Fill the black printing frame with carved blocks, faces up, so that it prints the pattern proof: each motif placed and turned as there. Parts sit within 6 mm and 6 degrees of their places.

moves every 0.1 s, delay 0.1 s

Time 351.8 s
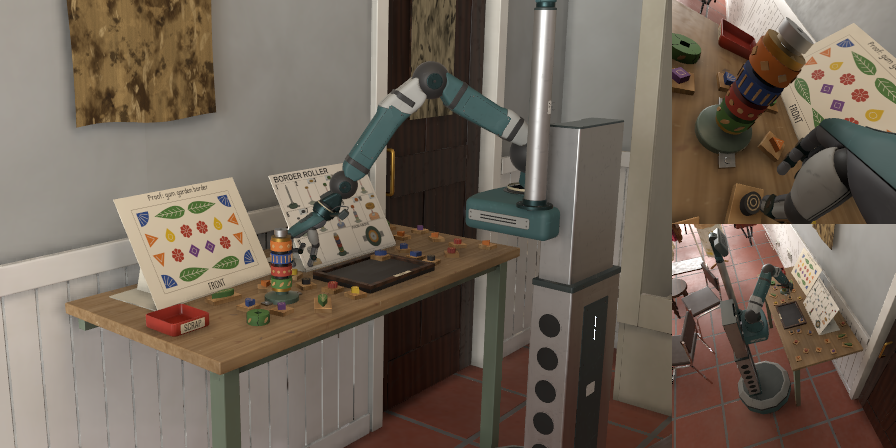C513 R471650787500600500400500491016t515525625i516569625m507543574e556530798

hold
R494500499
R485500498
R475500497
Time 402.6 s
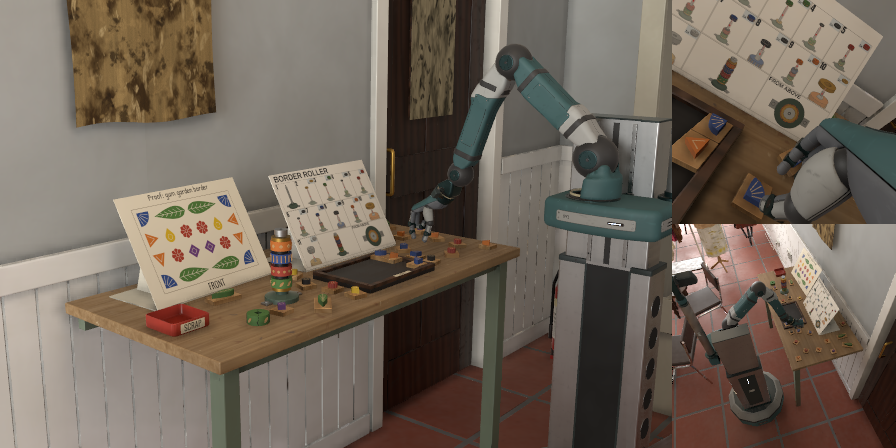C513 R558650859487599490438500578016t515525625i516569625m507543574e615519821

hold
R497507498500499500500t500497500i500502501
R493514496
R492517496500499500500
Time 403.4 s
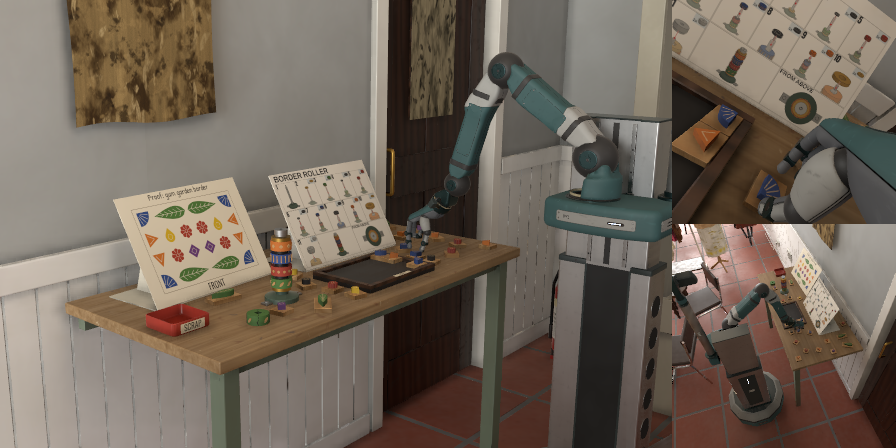C513 R556659858487599490436500577020t515522625i516571626m507543574e609526823

R499507500
R500504500
hold
hold
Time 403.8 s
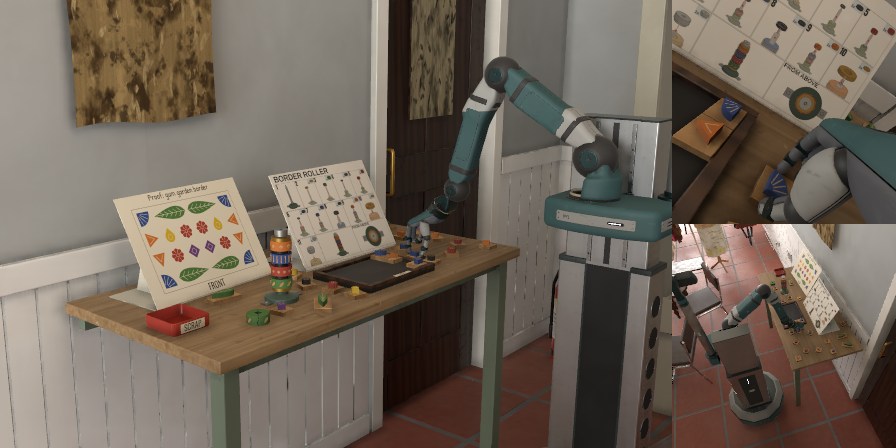C513 R555661858487599490436500577020t515522625i516571626m507543574e608528824

hold
Rt500507500i500493500
hold
Rt500506500i500493500
Rt500505500i500492500
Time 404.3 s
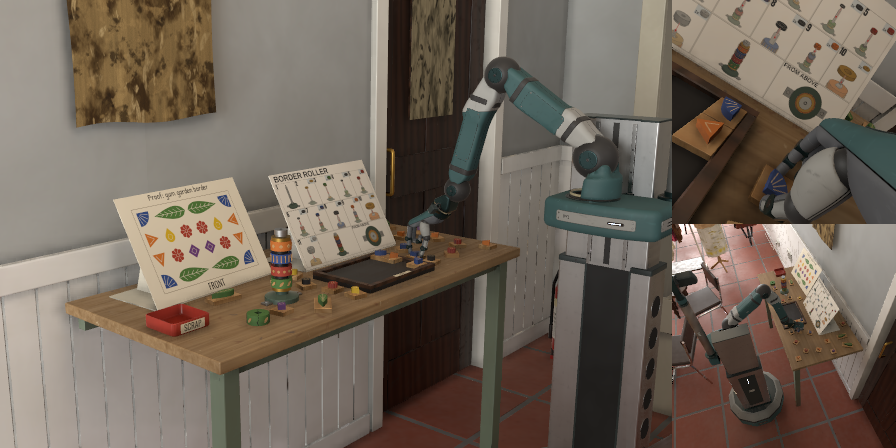C513 R555661858487599490436500577013t515527625i516567626m507543574e608528824

Rt500503499i500495499
Rt500504499i500495498m500500498
R500496500m500500497
R500487500m500500497
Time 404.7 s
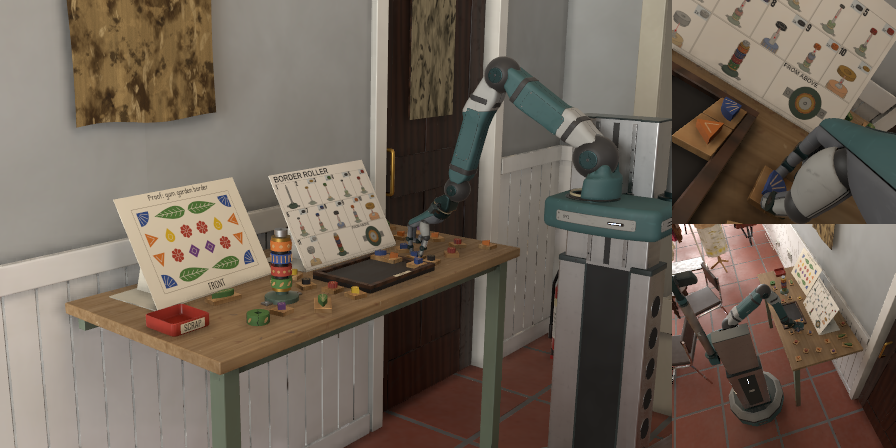C513 R556661858487599490436500577010t515528625i515563626m507544573e609527824

R502477494500499500500m500500497
R506471484500498500500
R511474473500497500500
R516486463500495500500
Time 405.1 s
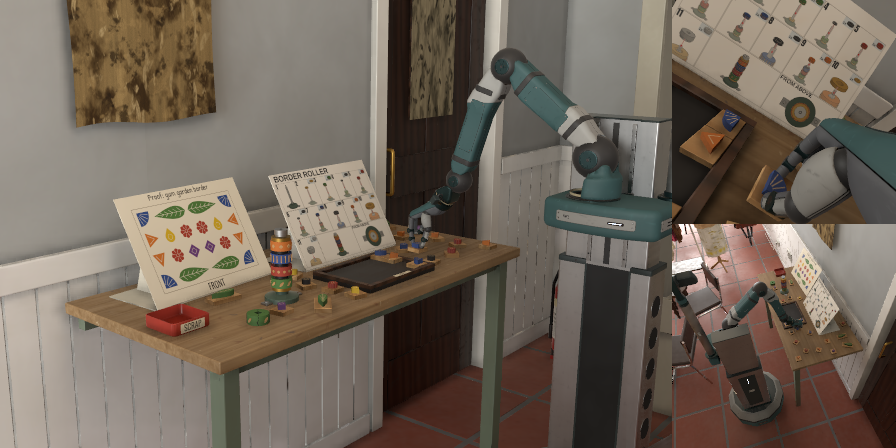C513 R557651854487599490435499576010t515528625i515563625m507544570e614518817

R516496463500495500500m500500498
R513500472500496500500
R508501483
hold
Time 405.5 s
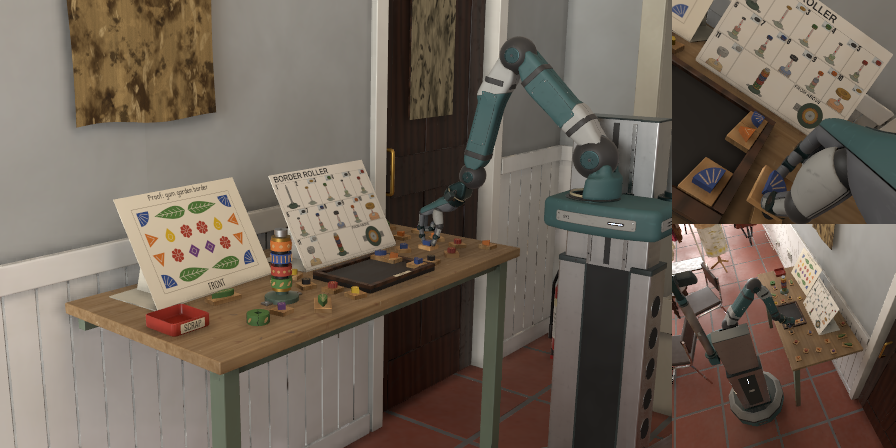C513 R563649841487599489430499572010t515528625i515563625m507544568e616514813

hold
R499500499
hold
hold
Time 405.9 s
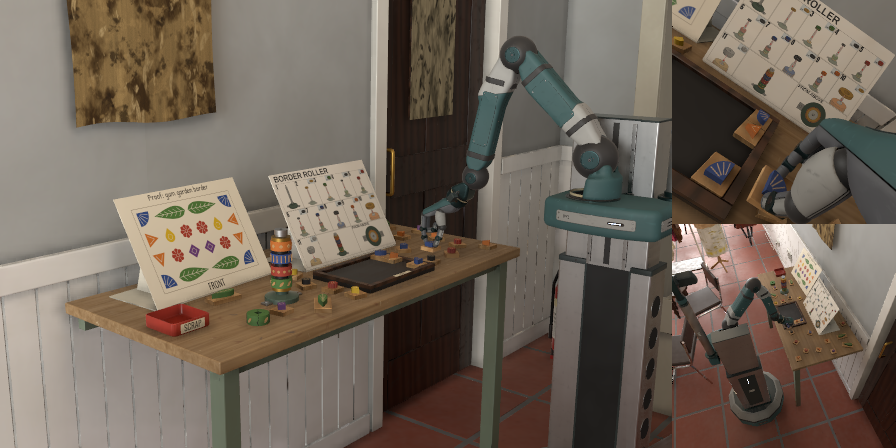C513 R564649839488599489430499571010t515528625i515563625m507544568e616514812

hold
B506500500
B517500500
B529500500
B540500500
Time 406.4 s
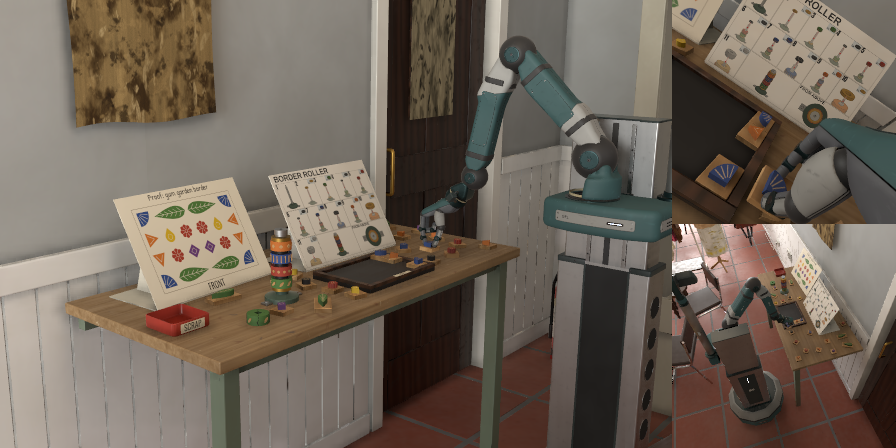C513 R562649837487599489430499571010t515528625i515563625m507544568e614514810

B549500500
B556500500
B561500500
B564500500
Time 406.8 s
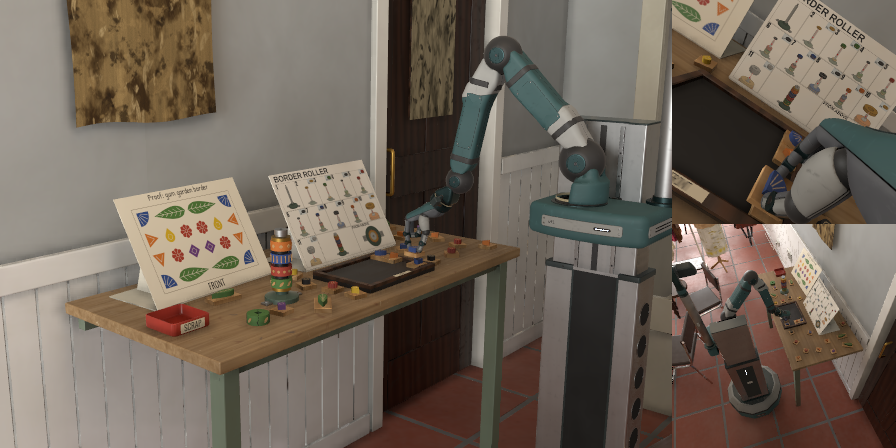C513 R546649819488599489430499571010t515528625i515563625m507544568e595514789

B564500500
B561500500
B557500501
B550500501
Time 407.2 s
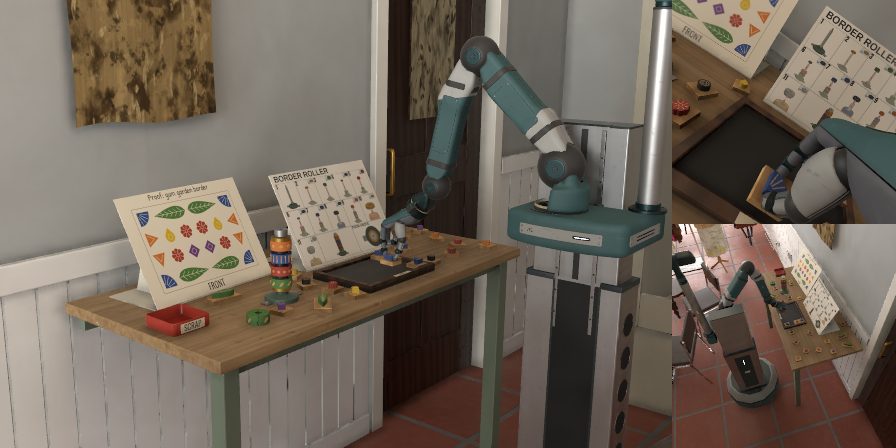C513 R527649798488599489430499571010t515528625i515563625m507544568e577514769

B541500500
B531500500
B519500500
hold
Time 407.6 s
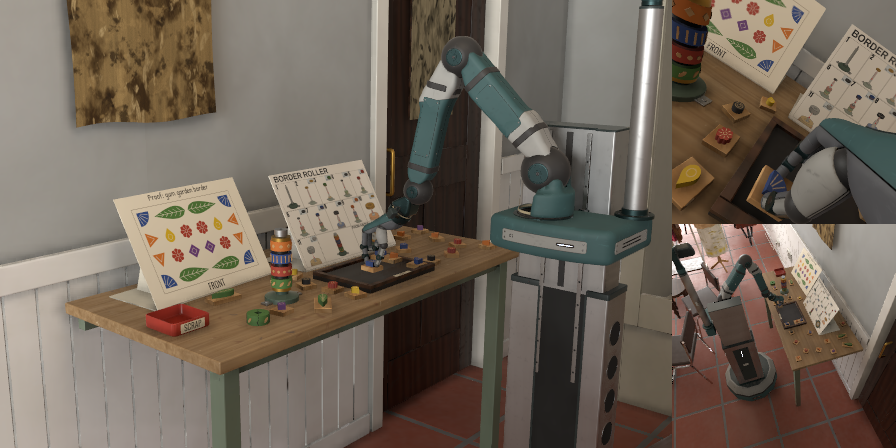C513 R516649786488599489430499571010t515528625i515563625m507544568e568514759

hold
R501500502 B500500500
R499506503500501499500
R498511505499501499500
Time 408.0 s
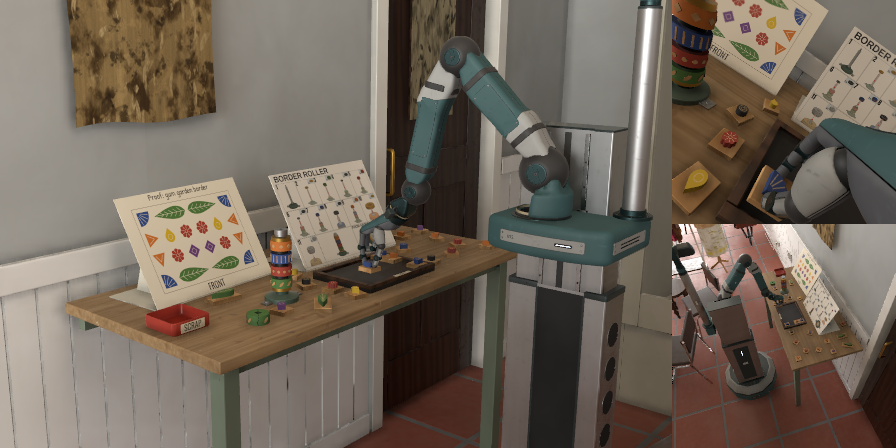C513 R516649786488599489430499571010t515528625i515563625m507544568e568514759

R499513505499501499500
R500512503
R500511500
R500509499
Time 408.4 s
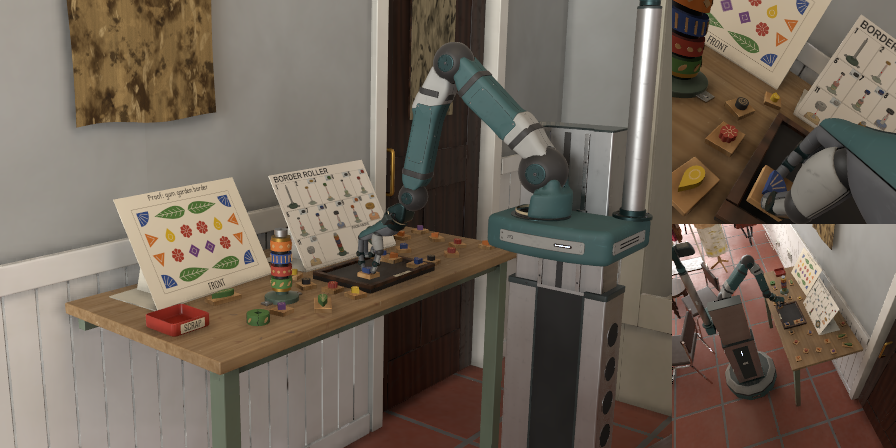C513 R516654787489599488431501572010t515528625i515563625m507544568e564518761

R500507498
R500504497
R501503497
R501503497
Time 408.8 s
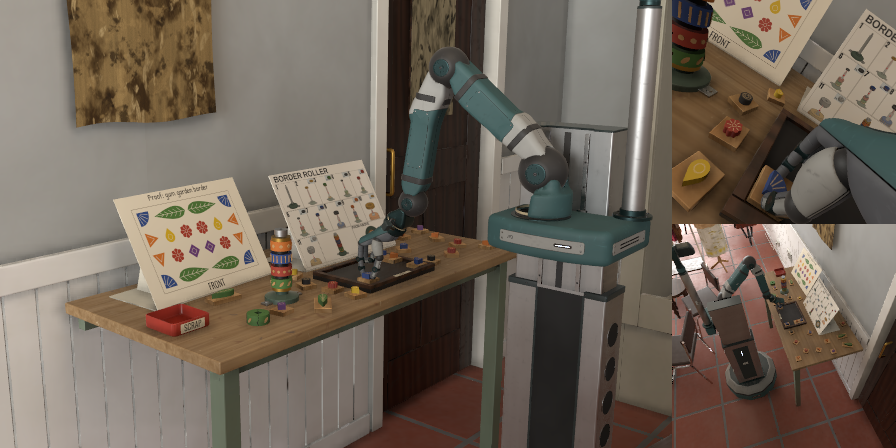C513 R516657786489599488430501572010t515528625i515563625m507544568e562521762

R500502499
R500501499
R500500499500500500500
hold
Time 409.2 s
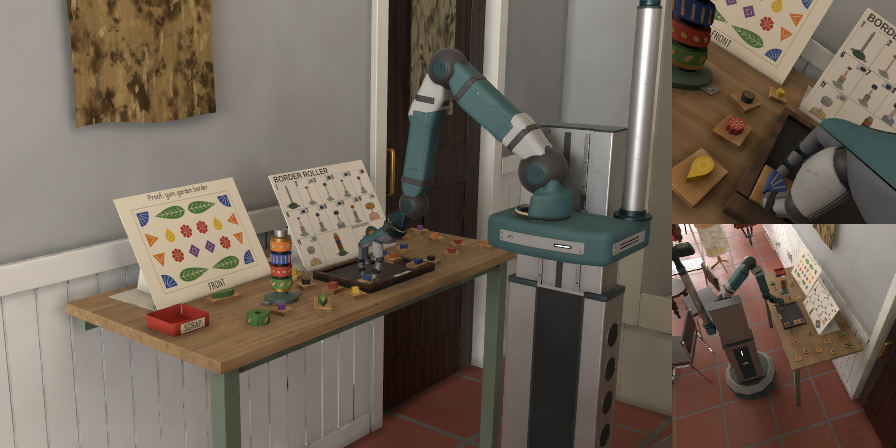C513 R516658786489599488430501572010t515529625i515563626m507544568e562521763

Rt500503499i501497499
Rt500501500i500499500
Rt500499500i500501500
R500500500t500496500i500503500
Rt500495500i500504500
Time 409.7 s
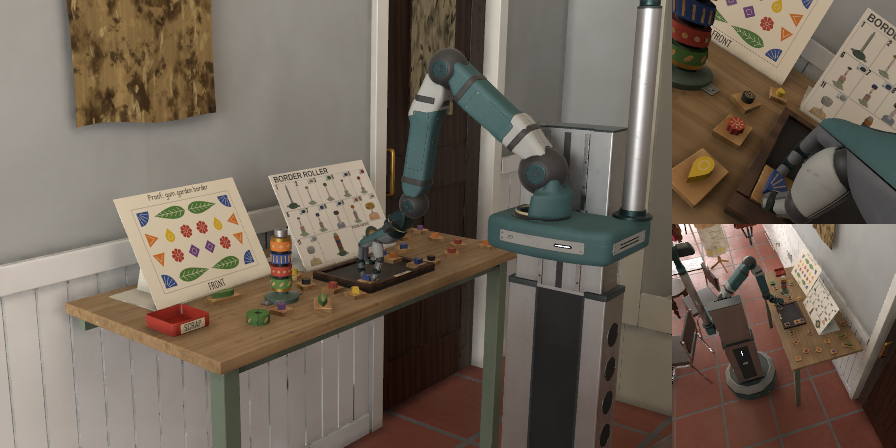C513 R516658786489599488430501572011t515528625i515565626m507544568e562521762

Rt500497500
Rm500500502
hold
R500498500
R500491500m500500502
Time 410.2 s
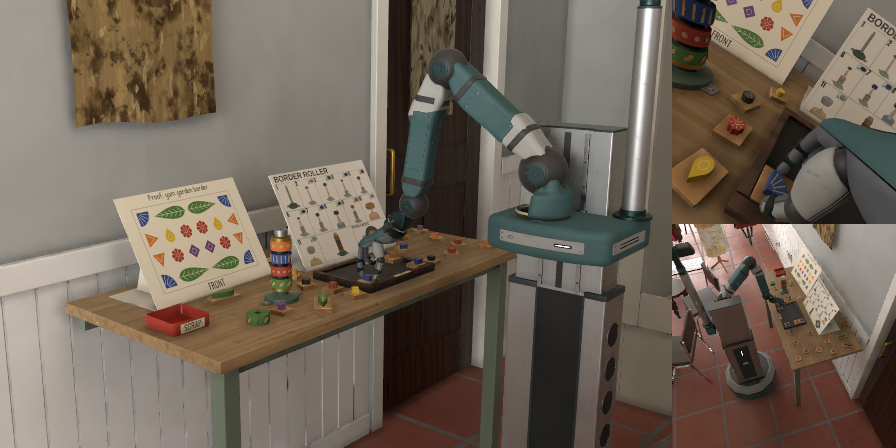C513 R516658786489599488430501572017t515524625i515569626m507544570e562521762

R498484498500499500500
R487483488502492498500m499500502
R474484477505484497500m499500502
R465489467508478497500m500500502
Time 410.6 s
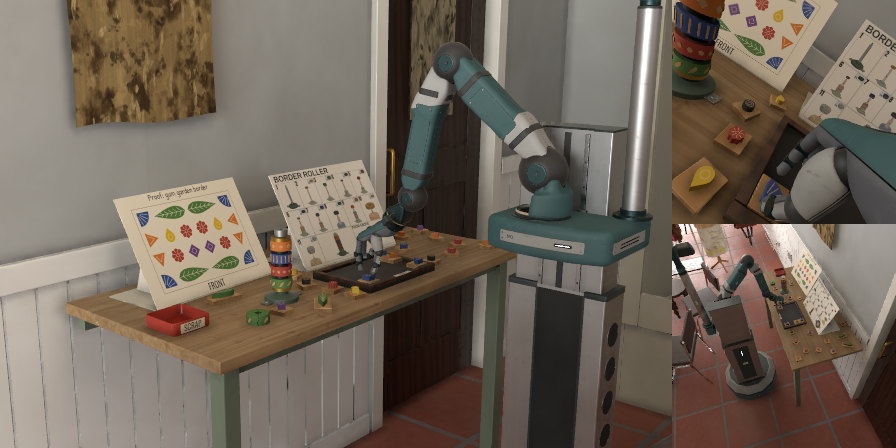C513 R513653784490599488427501568017t515524625i515569626m507544571e564517759

R460495460509474496500m500500502
R461499455509473496500m500500502
R463500453509474497500
R468500454508476498500
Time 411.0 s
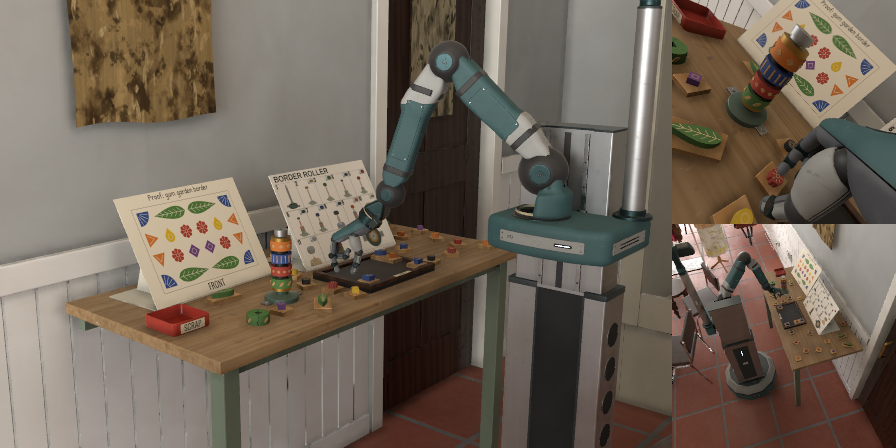C513 R496650766499600501405499532017t515524625i515569626m506543574e558518747

R473500458507479499500
R481500466505484499500
R488500476503490500500
R494500487501495500500
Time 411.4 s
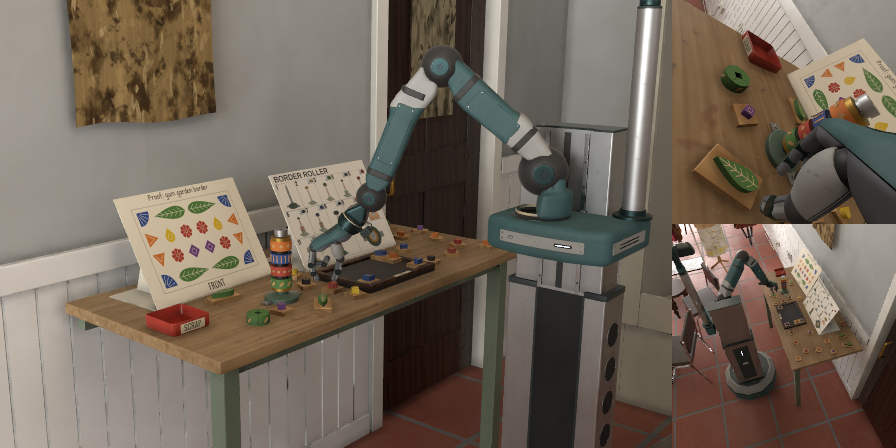C513 R485650751500599511400500505017t515524625i515569626m506543574e554519740

R498500494
R499500498
R499500499500500501500
hold
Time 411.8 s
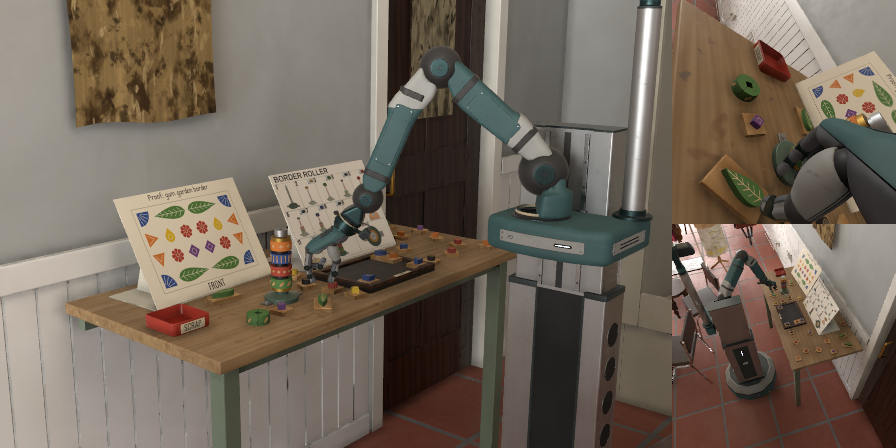C513 R484650749500599512400500502017t515524625i515569626m506543574e554520739

hold
R502507497500499500500t501498500i500502500
R504514495
R503517495500498500500
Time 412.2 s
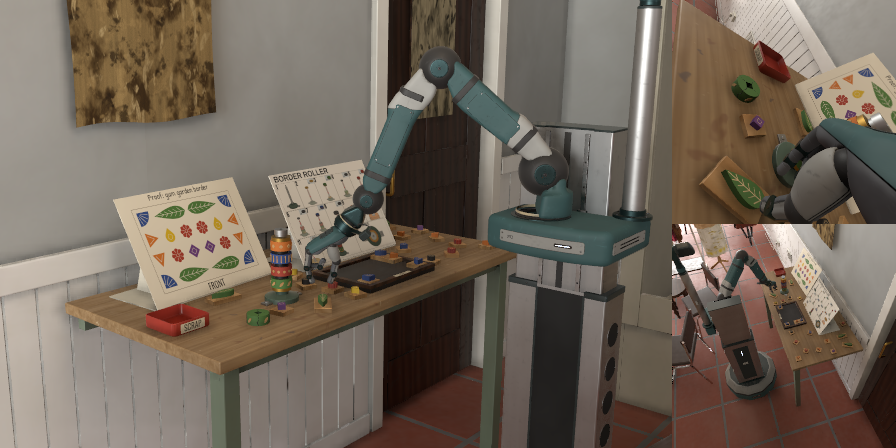C513 R485652748499599512400499501018t515524625i515570626m506543574e552521739

R502517496
R501515497500499500500
R500511499
R500509500
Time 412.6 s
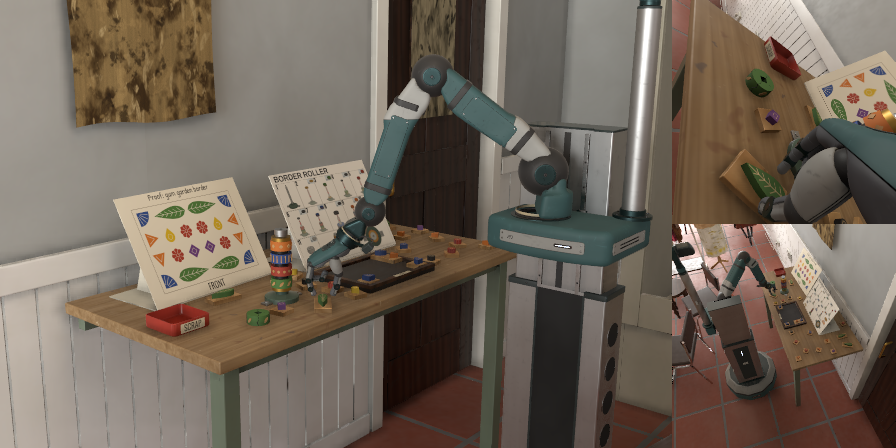C513 R485658747499599513400499500019t515522625i515571626m506543574e549525739

R500507500
hold
hold
hold
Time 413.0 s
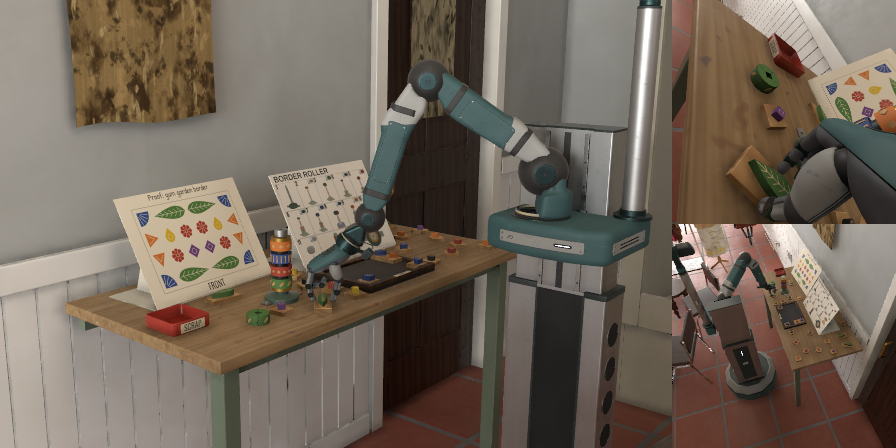C513 R485661747499599513400499500020t515522625i515571626m506543574e547527739

Rt500506500i500493500
hold
Rt500506500i500493500
Rt499505500i500493500
Rt500505500i500497500
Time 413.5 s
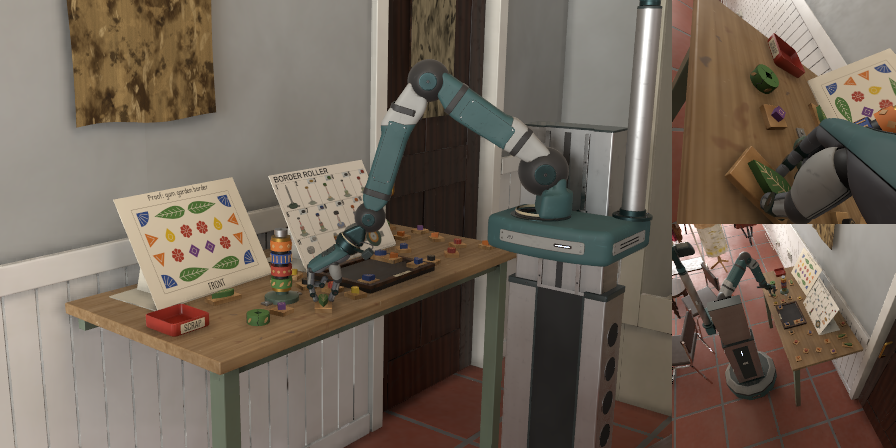C513 R485661747499599513400499500011t516528625i515565626m506543574e547527739

Rt500503499i501495498
Rt500507498i501491497m500500497
hold
R500495500t501509498i501491498m500500497
